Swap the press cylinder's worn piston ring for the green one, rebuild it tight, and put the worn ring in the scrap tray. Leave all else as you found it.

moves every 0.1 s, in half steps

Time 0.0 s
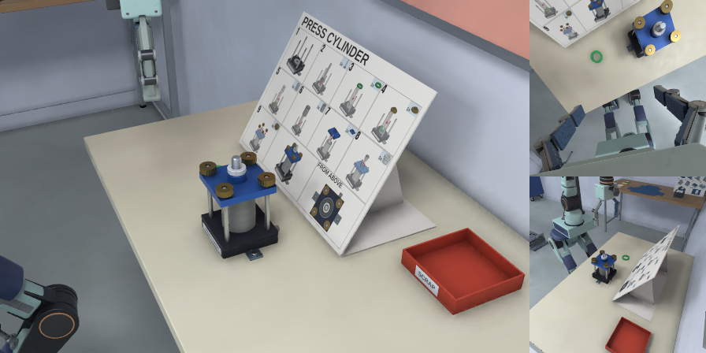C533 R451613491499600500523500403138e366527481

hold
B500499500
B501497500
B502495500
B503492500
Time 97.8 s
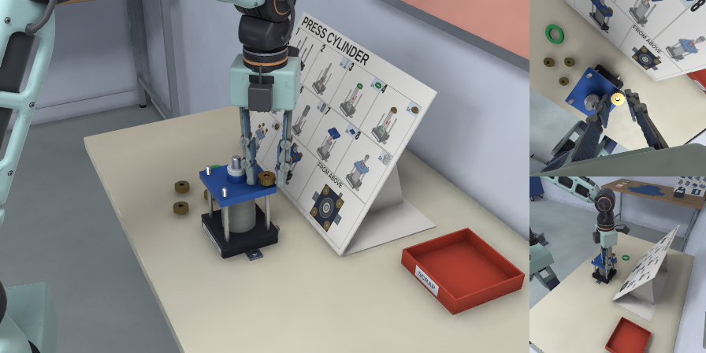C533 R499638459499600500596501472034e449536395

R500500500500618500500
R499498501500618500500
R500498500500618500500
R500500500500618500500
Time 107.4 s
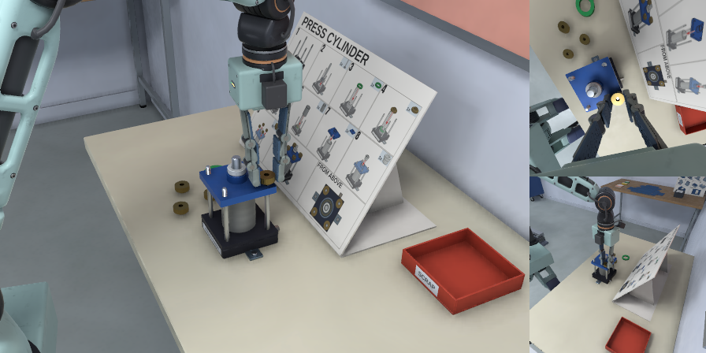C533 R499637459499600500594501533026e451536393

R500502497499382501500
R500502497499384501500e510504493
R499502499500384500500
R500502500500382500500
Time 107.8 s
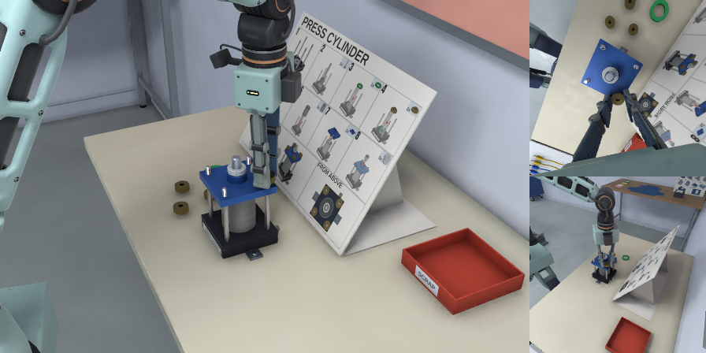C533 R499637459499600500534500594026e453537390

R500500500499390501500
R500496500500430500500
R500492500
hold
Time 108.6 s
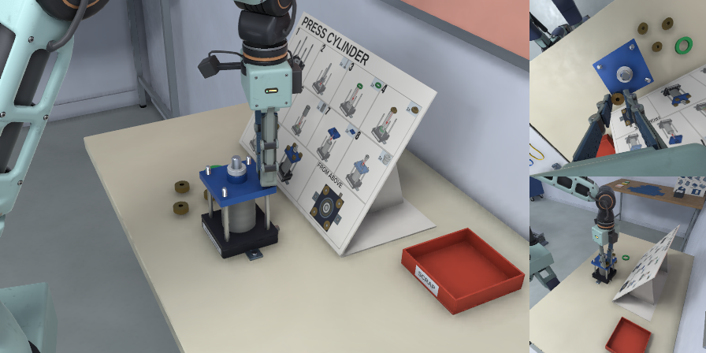C533 R499636459499600500482500598026e455537389

R497464500500512500500
R492444503500516500500
R482434510500522500500
R461444521499524501500
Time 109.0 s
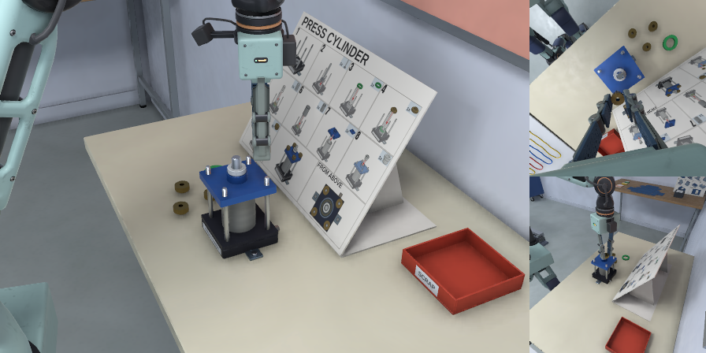C533 R497625460499600500493500600026e451535388

R440466531499524501500
R424498541500524500500
R413518547500524500500
R413536547501524501500
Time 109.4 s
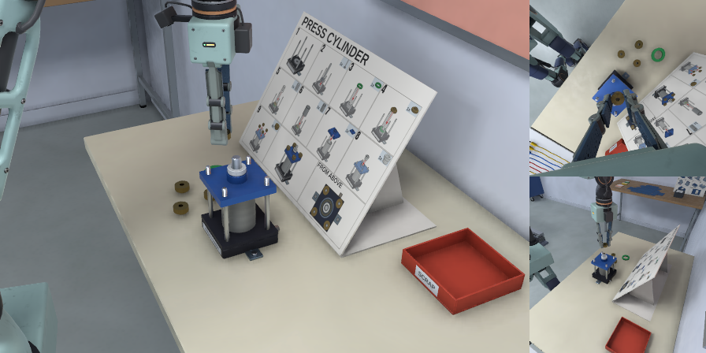C533 R479624469499600499514501599026e446534390

R415548545501524501500
R420556542501524501500
R423560542501524501500
R427566538501524501500
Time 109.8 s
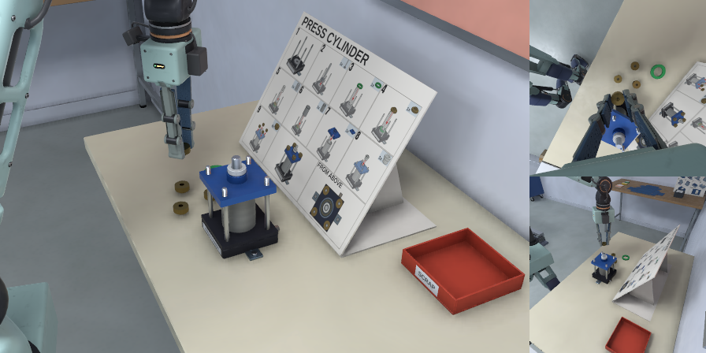C533 R461636478499600500532501595026e444535397

R430574535501524501500
R437578534501522501500
R444582529500524500500
R461582521500524500500
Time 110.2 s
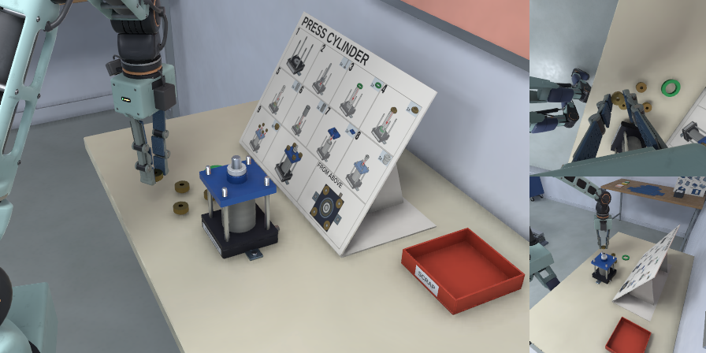C533 R448654485499600499549502587026e445540407

R475572512501524501500
R489552506503524500500
R497536503503520500500
R500522500501512501500
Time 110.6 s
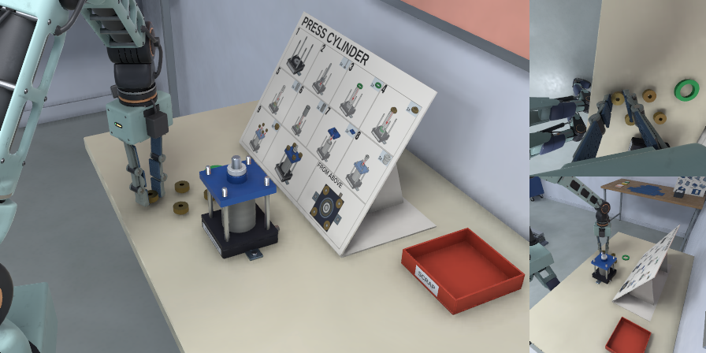C533 R446665486498600500562501578026e445543414

R501514499500506500500
R500508500
hold
hold
R500502500500498500510
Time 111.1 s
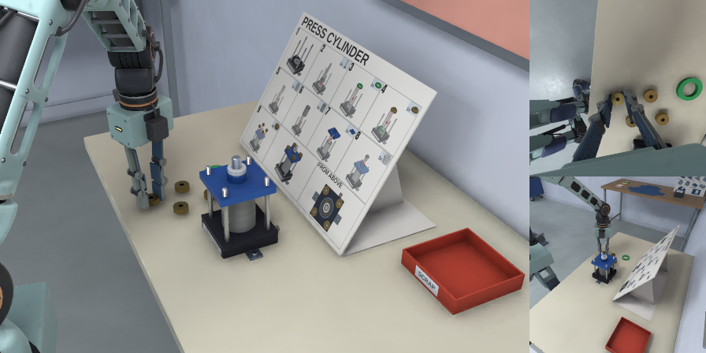C533 R446666486499600500564501577026e445544415

hold
hold
hold
R500490500
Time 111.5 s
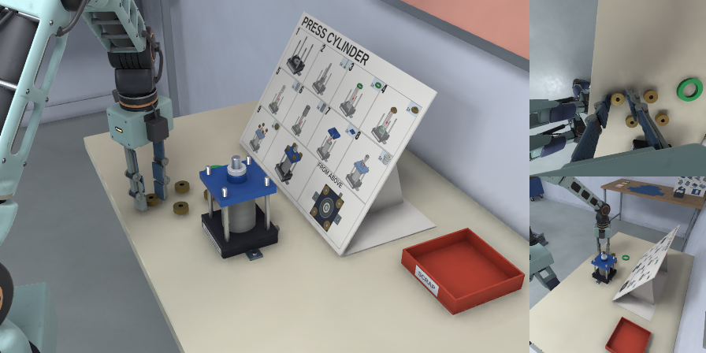C533 R446667486499600500563501578037e445544415

R500474500
R501448499500516500500
R506424497500544500500
R515406493499566501540
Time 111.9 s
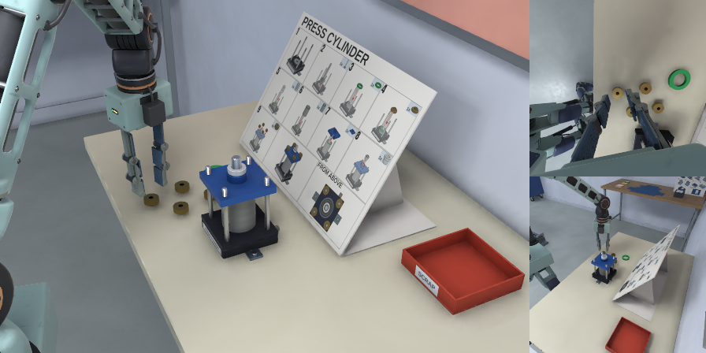C533 R446656486499600500574500567037e442540410

R525400485499576501540
R539404477499578501540
R552412469499580501540
R567426462497580500540
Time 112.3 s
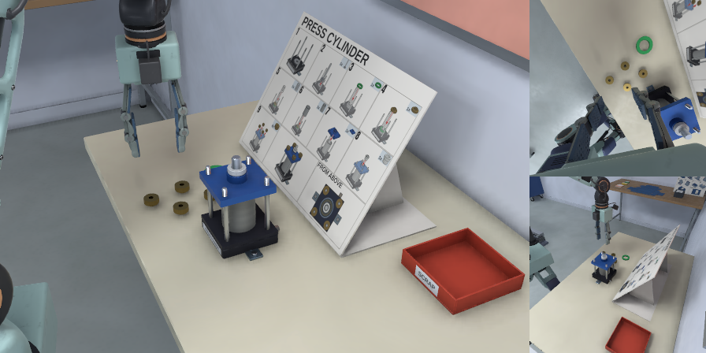C533 R453637482499600501597501522063e437534400

R578438456497580500540
R585456452497580500528
R591474449500580500500
R587496450500578500500
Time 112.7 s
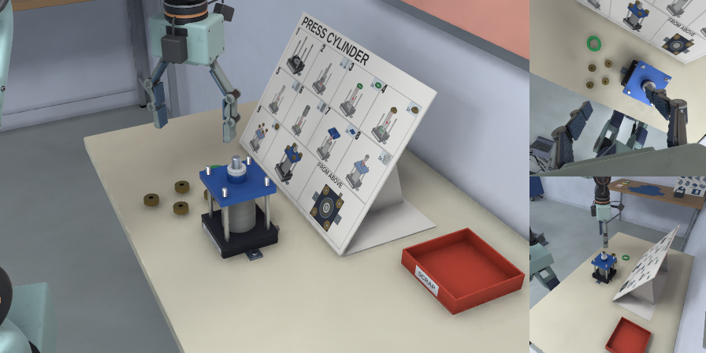C533 R470625473499600500592501462112e436532394

R580516452497578500500
R566540463497574500500
R538556481499564499500
R515560490500546497500
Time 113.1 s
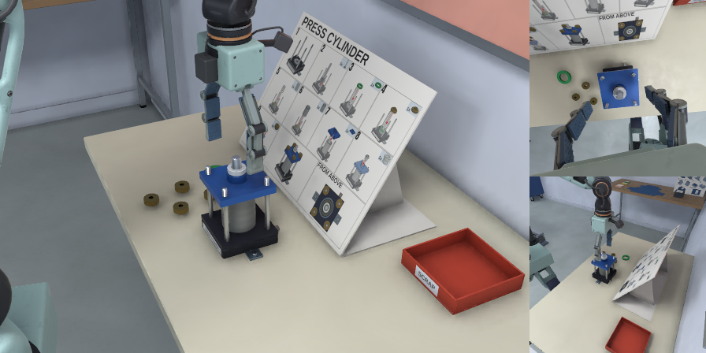C533 R486631464498600500556501417112e440533395

R503554497500520497500
R501542499
R500528500
R500516500
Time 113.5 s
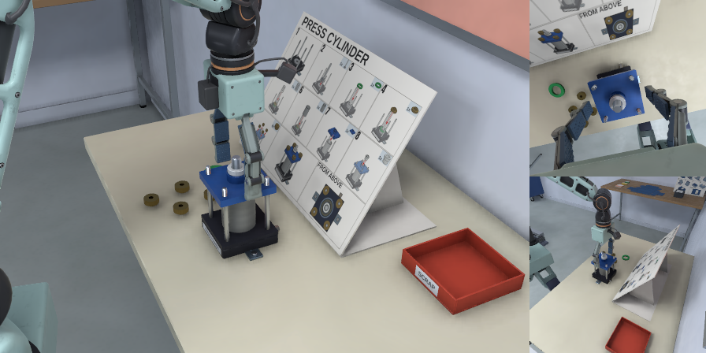C533 R487642463499600499543500410113e442535398

hold
hold
hold
R499500499500500500460
